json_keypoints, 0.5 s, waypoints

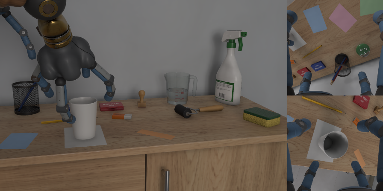R 608 -6 124, 54 24 -81, 40 -92 -1, 136, tips 0 -79 179, 75 0 179, 0 76 180, -75 0 179. L 515 220 211, 1 -4 -100, -87 49 -2, 195, tips 0 110 179, 110 0 179, 0 -110 179, -110 0 179. Camera 25 -562 329, 82 51 -26, 53 -85 1
{"right": {"points": [543.8, -34.6, 221.2, 577.2, 65.3, 124.4, 639.0, -77.8, 123.5], "thumb": [0.0, -79.5, 179.0], "index": [74.6, 0.0, 179.3], "middle": [0.1, 76.0, 180.0], "ring": [-75.0, 0.0, 179.3]}, "left": {"points": [514.1, 224.6, 330.9, 420.9, 272.7, 208.5, 609.0, 167.8, 213.6], "thumb": [0.0, 109.8, 178.8], "index": [109.8, 0.0, 178.8], "middle": [0.0, -109.8, 178.8], "ring": [-109.8, 0.0, 178.8]}}

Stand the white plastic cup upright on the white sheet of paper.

{"right": {"points": [523.5, -43.5, 299.4, 555.9, 58.0, 202.3, 619.3, -88.8, 201.7], "thumb": [0.0, -79.8, 179.0], "index": [75.0, 0.0, 179.3], "middle": [0.1, 80.1, 179.5]}, "left": {"points": [514.2, 224.7, 330.8, 421.2, 272.9, 208.2, 609.2, 168.0, 213.4]}}
